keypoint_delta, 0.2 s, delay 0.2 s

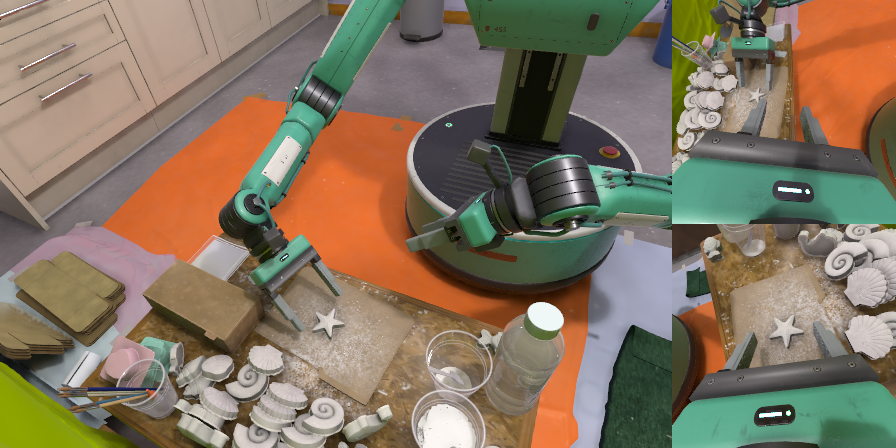R -98 611 405, 55 66 -52, -69 0 -73, 84. L 88 486 440, -76 60 26, 53 34 77, 50. Camera 963, -8 71 70, 99 11 0

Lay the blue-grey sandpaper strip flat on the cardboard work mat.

R478458524478538535455539520 L500500500
